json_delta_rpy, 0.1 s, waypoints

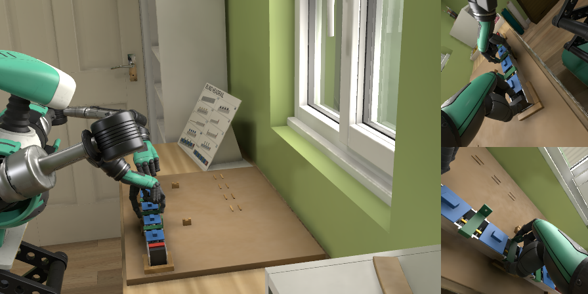R 434 30 64, 11 -14 -98, 99 1 11, 32, tips 13 14 124, 15 76 125, 6 45 62, -10 43 56, -22 42 51. L 432 231 70, 14 -4 -99, -2 100 -4, 0, tips 15 -36 124, 16 -57 125, 7 -45 63, -10 -43 57, -22 -42 51. Base. Camera 396 -1399 686, 16 94 -30, 98 -18 -4

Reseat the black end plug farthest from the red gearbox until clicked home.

{"right": {"position": {"x": 0.3, "y": -0.5, "z": -2.6}, "rotation": {"roll": 0.8, "pitch": 0.5, "yaw": 0.1}, "grip": 0.17, "thumb": {"thumb_x": 1.5, "thumb_y": 21.0, "thumb_z": -3.0}, "index": {"index_x": 2.8, "index_y": -19.9, "index_z": -4.1}, "middle": {"middle_x": 0.0, "middle_y": 0.1, "middle_z": 0.0}, "ring": {"ring_x": -0.3, "ring_y": -0.5, "ring_z": 0.1}, "little": {"little_x": 0.5, "little_y": -0.5, "little_z": 0.4}}, "left": {"position": {"x": 0.2, "y": -0.2, "z": -14.6}, "rotation": {"roll": 0.1, "pitch": 0.1, "yaw": 0.0}, "thumb": {"thumb_x": 4.9, "thumb_y": -34.6, "thumb_z": -17.5}, "index": {"index_x": 7.0, "index_y": 33.9, "index_z": -19.0}, "middle": {"middle_x": 0.0, "middle_y": 0.0, "middle_z": -0.8}, "ring": {"ring_x": 0.0, "ring_y": 0.0, "ring_z": -0.8}, "little": {"little_x": 0.5, "little_y": 0.9, "little_z": 0.2}}, "base": {"forward": 0.0, "left": -0.4, "turn_left": 0.0}}
